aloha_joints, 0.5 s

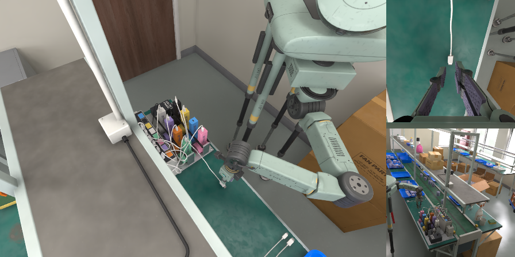R joints -13 90 82 121 85 95 25, 500 -310 92, -3 -2 -100, -73 68 1, 20. Torso joints 621. Base. Camera 831 -431 928, -57 -4 -82, -8 100 0
[-0.225, 1.567, 1.433, 2.108, 1.481, 1.660, 0.430, 0.17, 0.621, 0.000, 0.000, 0.000]

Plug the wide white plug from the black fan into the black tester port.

[-0.224, 1.550, 1.494, 2.115, 1.544, 1.641, 0.480, 0.17, 0.621, 0.000, 0.000, 0.000]
